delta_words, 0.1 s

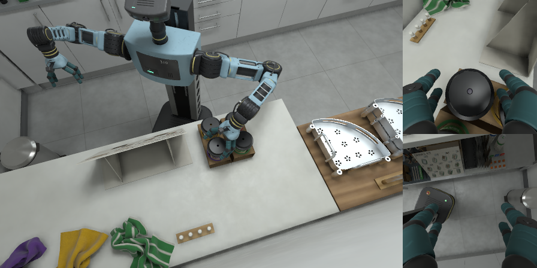R -644 903 691, 5 96 -27, -99 1 -14, 103, tips 19 -60 131, 19 60 132, -19 60 131, -19 -60 131. L 50 947 372, -52 77 -38, -59 0 81, 97, tips 19 56 131, 19 -57 131, -19 -58 131, -19 57 131. Base. Camera 1087, -1 91 41, 100 2 0

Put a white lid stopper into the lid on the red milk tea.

R right 0 open 1t500500500i500500500m500500500r500500500 L left 1 up 16 near 8 ccw 1 close 24t500488500i500512500m500512500r500488500 B500500500
